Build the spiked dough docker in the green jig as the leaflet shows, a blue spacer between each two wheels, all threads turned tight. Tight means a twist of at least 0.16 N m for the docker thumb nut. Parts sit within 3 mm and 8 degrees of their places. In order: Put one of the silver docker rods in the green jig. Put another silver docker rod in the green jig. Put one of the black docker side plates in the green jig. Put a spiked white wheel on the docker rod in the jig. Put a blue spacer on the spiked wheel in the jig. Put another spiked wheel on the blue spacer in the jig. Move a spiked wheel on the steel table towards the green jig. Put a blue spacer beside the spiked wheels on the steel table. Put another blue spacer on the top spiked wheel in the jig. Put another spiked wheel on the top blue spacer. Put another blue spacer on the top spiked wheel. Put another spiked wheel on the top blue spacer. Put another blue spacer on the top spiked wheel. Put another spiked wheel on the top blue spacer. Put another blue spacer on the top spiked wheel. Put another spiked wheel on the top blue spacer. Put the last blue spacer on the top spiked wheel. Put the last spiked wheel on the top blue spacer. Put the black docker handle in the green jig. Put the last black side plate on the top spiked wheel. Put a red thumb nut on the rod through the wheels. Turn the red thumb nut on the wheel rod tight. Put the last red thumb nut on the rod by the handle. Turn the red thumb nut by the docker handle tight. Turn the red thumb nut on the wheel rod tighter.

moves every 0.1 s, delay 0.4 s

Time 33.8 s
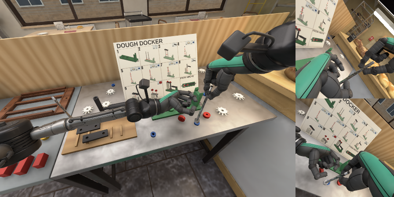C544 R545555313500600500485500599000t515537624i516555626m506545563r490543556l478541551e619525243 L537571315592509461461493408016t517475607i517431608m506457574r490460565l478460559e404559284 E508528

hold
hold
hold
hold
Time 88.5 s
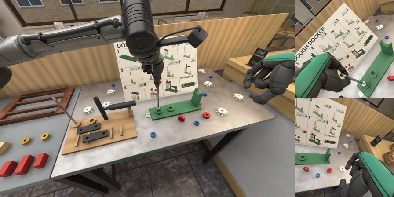C544 R565550305484599505531500595016t517525606i517568608m506544574r490540566l479540559e625535226 L507557332504600503484504401000t516463624i516444626m507455563r490457556l478458551e417519295 E508528

L500499499
hold
L498500498
L497502497
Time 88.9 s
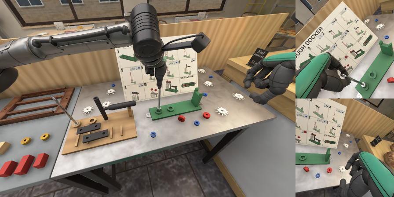C544 R565550305484599505531500595016t517525606i517568608m506544574r490540566l479540559e625535226 L508559333504600504484504401000t516463624i516444626m507455563r490457556l478458551e417520295 E508528

hold
hold
hold
Lt500492498i501510497
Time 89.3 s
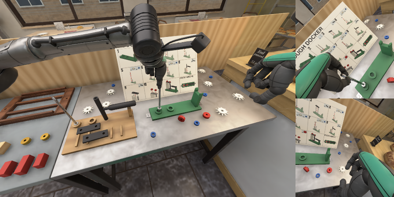C544 R565550305484599505531500595016t517525606i517568608m506544574r490540566l479540559e625535226 L507560332504600504483504401000t516463624i516444626m507455563r490457556l478458551e416520295 E508528

hold
hold
hold
hold
